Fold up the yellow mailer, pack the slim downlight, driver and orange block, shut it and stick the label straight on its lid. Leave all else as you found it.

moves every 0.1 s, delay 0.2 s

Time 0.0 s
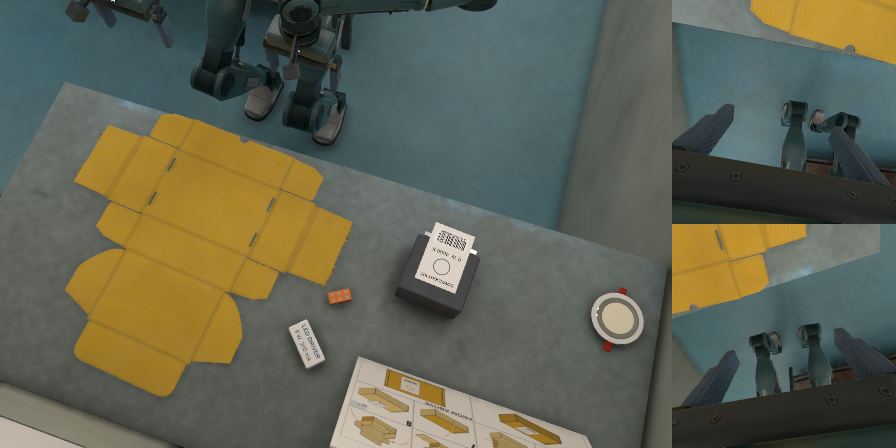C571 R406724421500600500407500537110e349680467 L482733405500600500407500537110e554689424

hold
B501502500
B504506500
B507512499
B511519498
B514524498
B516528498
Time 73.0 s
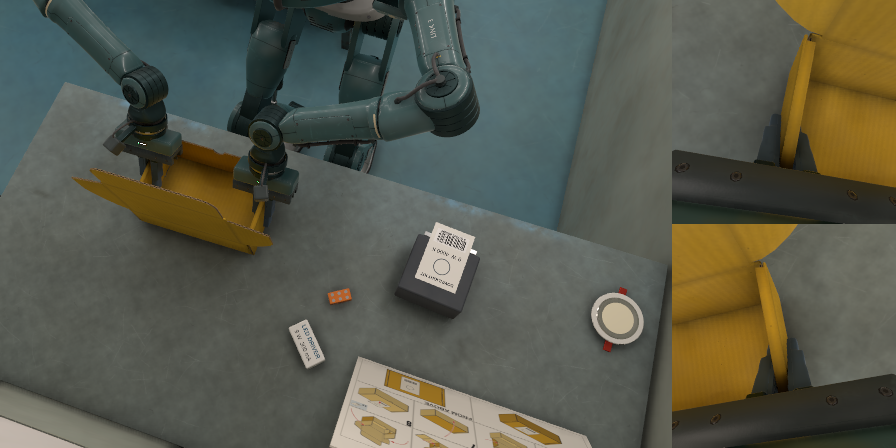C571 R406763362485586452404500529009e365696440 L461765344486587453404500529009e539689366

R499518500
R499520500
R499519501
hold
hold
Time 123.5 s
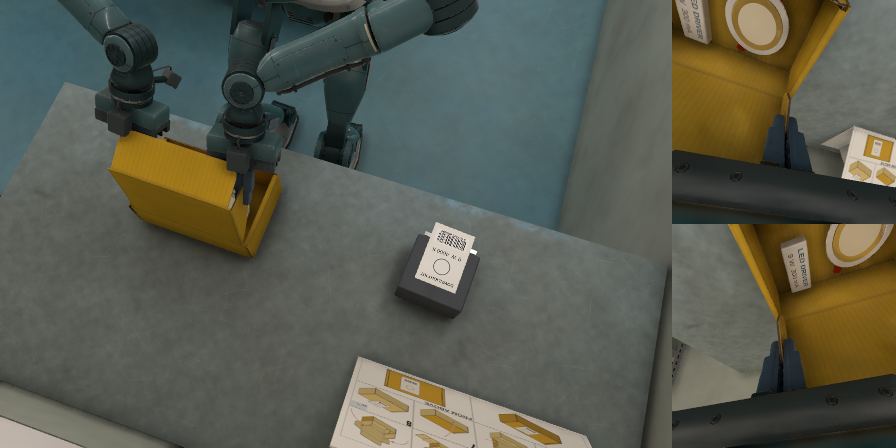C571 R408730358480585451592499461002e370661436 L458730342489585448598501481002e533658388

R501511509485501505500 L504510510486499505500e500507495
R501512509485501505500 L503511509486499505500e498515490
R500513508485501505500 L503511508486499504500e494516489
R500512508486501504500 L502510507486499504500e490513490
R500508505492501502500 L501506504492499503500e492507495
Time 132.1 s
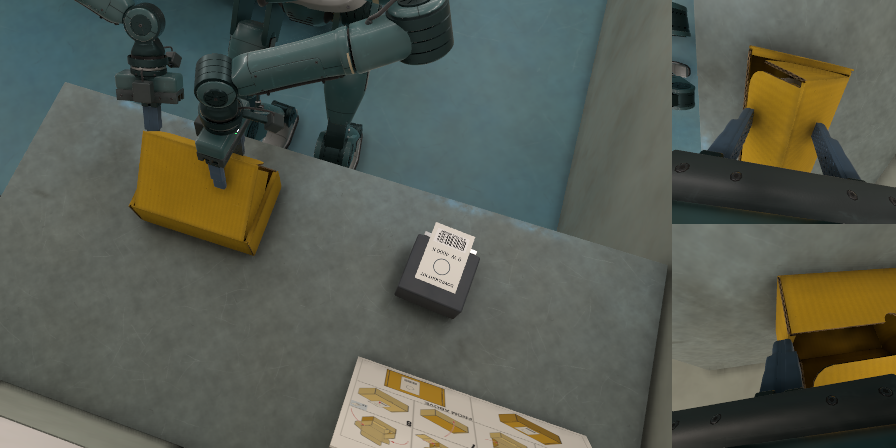C571 R410748378495571430600500492000e353676446 L450735359492597478468477408069e526667382

L498505496485501505500
L499505496486500505500
L499506498488500504497
L500507500490500504500
L501510502492500503500
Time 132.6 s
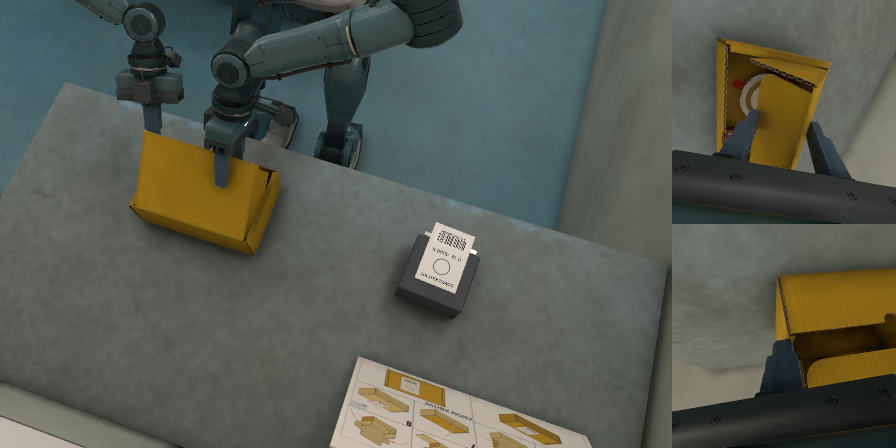C571 R410748378495571430600500492000e353677446 L449737357483585451472448419053e528662385

L501511503493500502506
L501512504496500501500
L501511503498500500500
L501508502
hold
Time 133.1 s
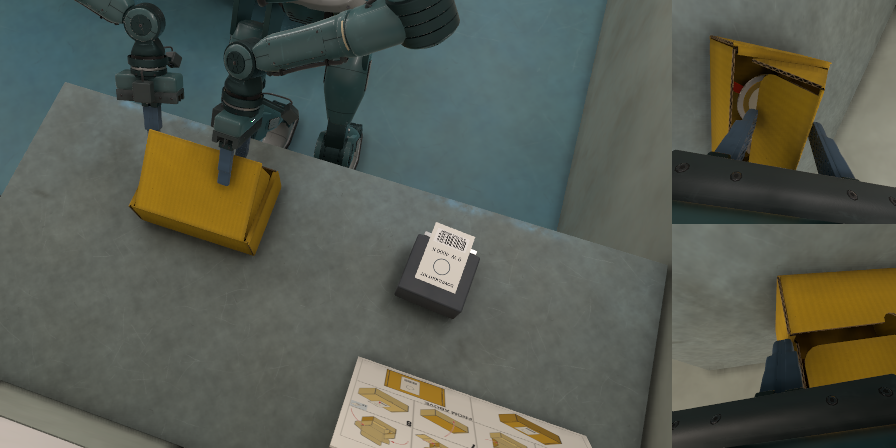C571 R410748378495571430600500492000e353677446 L450742359479577440475437427060e527662385

hold
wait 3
L501501502501499500494e497496502
Re499504498 L502499505500497500497e496495503
L502501505
L501504503
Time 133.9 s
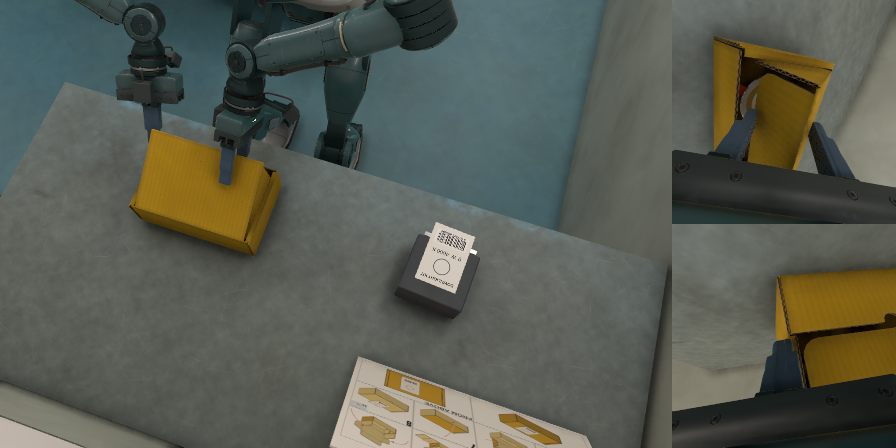C571 R410748378495571430600500492000e353676446 L450743360479577440475436427057e526662385

L500504501500500500500
hold
hold
R500501499500500500500
L500500499
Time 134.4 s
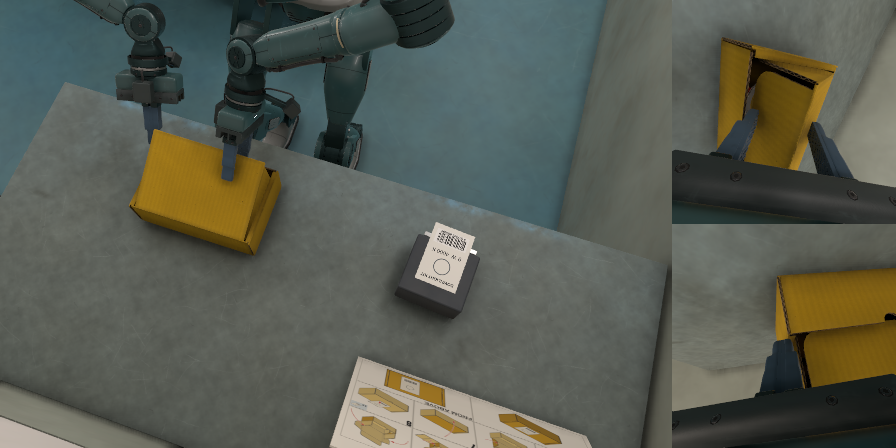C571 R410748378495571430600500492000e352677446 L451743362480576438477435427059e525662385

R500501499
hold
hold
R500504499 L500501501508500497504
R500506499 L501502504515500495500
L501502504518500494500
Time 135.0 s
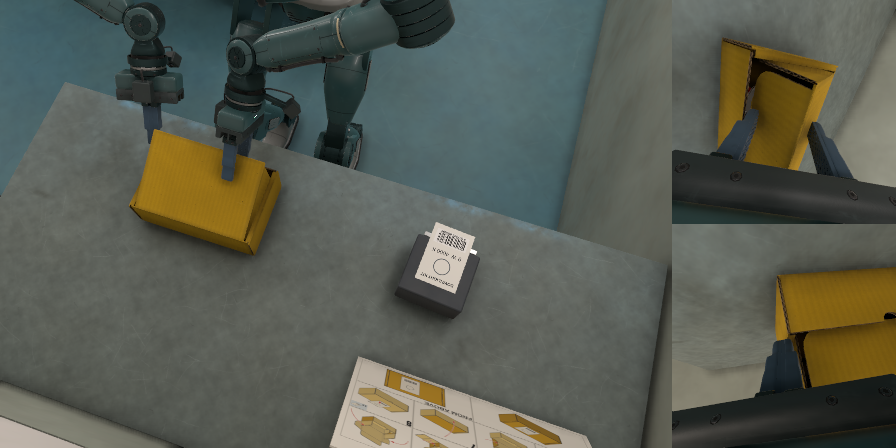C571 R410748378495571430600500492000e352677446 L451743362480577440476437426058e525662385

R499504500 L500502503517500494500
R495496501502499500500 L500503503517500495500
R489488504504498500533 L501504503517500495500
R479486510509502499500e488495527 L502505503517500494500
R471489515514506498500e487498530 L502506504517500494500
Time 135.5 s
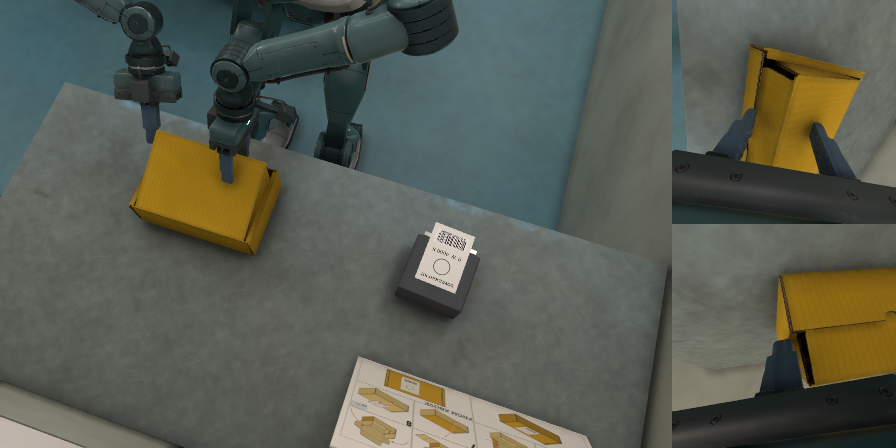C571 R409747378496572430600500493000e351677447 L451743364489594467471465411062e527664384

R467492517517508497500 L501508503517500494500
R467493518517508497500 L501509503516500495500
R467492519517509497500 L501509502512500496500
R467492519518509497500 L501510501507500498500
R468492519518509497500 L501512500
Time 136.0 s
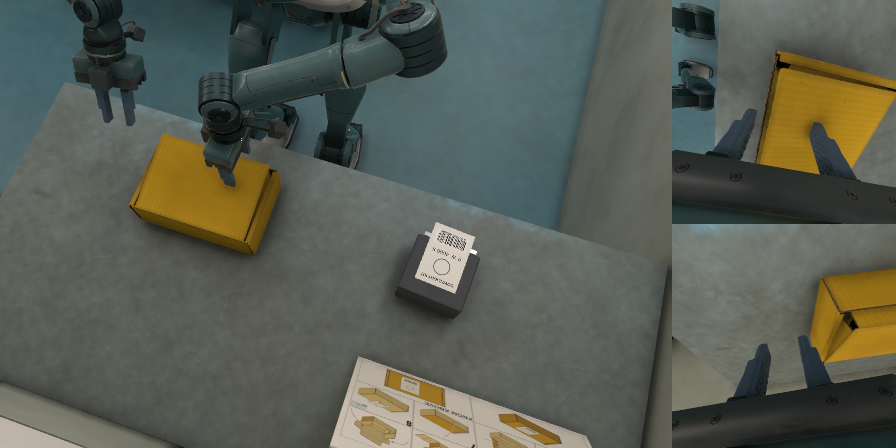C571 R395742386493586450599498484033e345676462 L451745365498600493469493405062e525671380

R471493518516508497500e498499512 L501512500501500499500
R482495511510505498500 L501510500
L500507499
hold
R500501499
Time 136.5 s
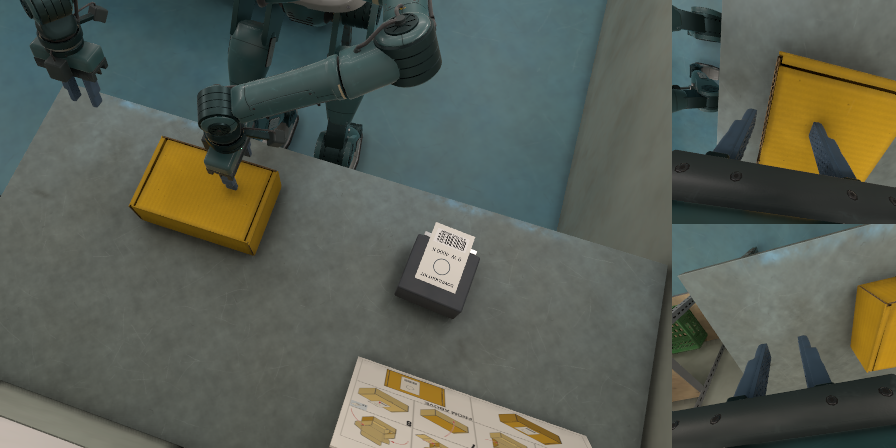C571 R380738395493597477595500469033e343676470 L451750366500600500469500405062e523675378

L501505500
hold
hold
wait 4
L503493499
L505481498e505489504
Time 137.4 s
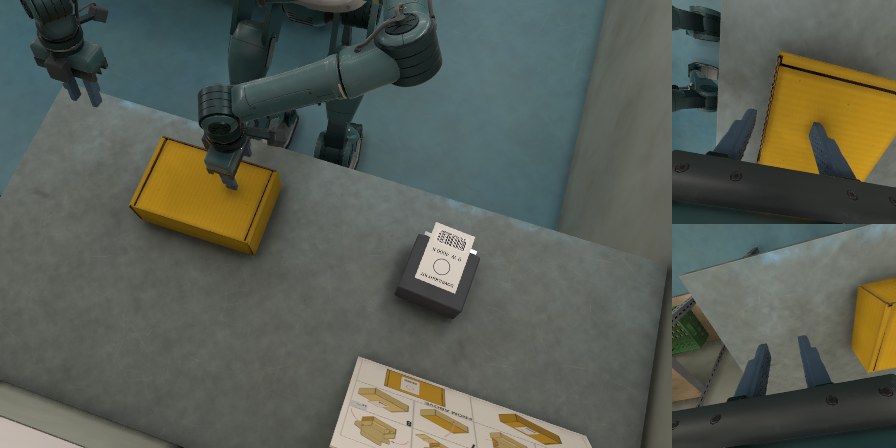C571 R380738395492597477595500469033e343676470 L451750366499600499469499405062e523675378

L506472498
R500500500 L506473499
L503483499
hold
hold
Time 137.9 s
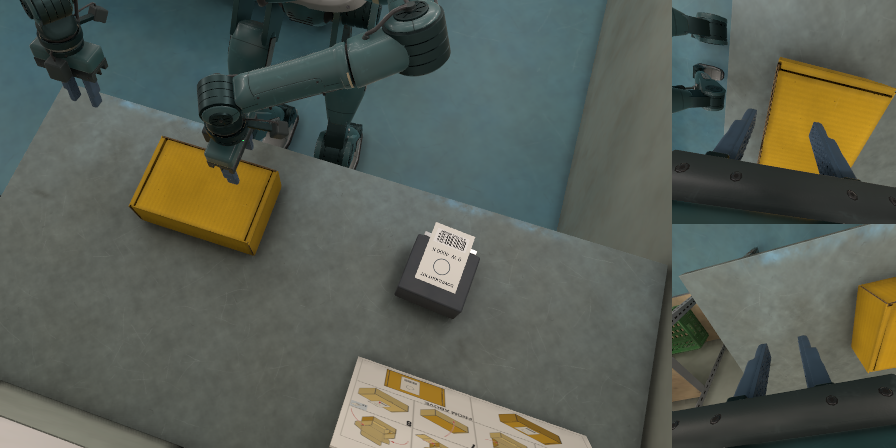C571 R380738395492597477595500469033e343676470 L454740365500600500469500405062e526670380

hold
hold
hold
L500501500
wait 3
L521501495495500502500
L542502489491501504500
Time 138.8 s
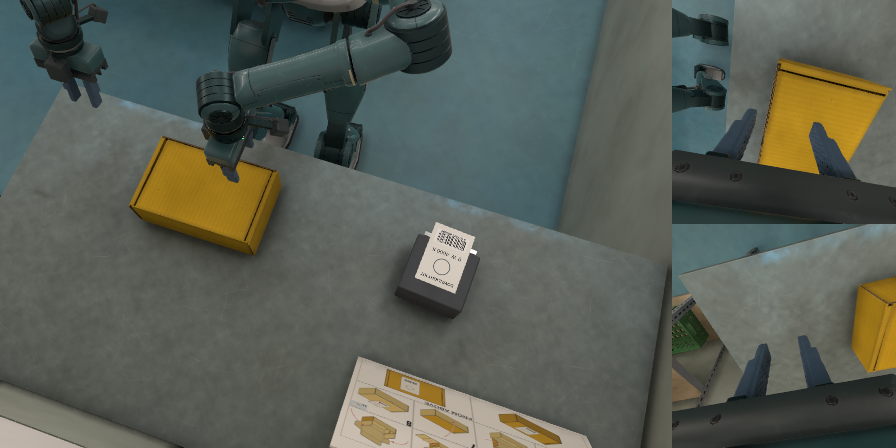C571 R380738395492597477595500469033e343676470 L454739365500600500469500405062e526670381

L552502487489501504500
L551502487489501504500e555501516
L550501487489501504500e556504520
L551501487490501504487e555510522
L551502486490501503500
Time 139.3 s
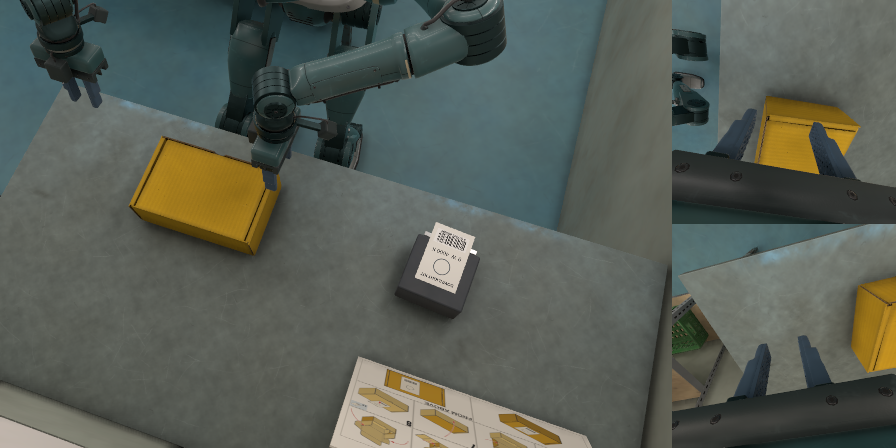C571 R380738395493597477595500469033e343676470 L474740360494599485469484407062e549669385

L550502487489501503500e552527526
L550501487489501503500e554536531
L552501487489501504500
L551502487490501504500
L551502487490501503500
